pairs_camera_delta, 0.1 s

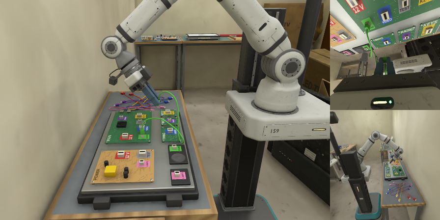R -29 -31 820, 61 77 19, 22 -40 89, 9. Base. Camera 468, -1 -91 -41

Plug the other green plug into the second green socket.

position x=+21 y=+21 z=-47 rotation rx=-1.6 ry=-5.0 rz=-12.1 grip=-9 | base forward=+0 left=+0 turn_left=+0.0
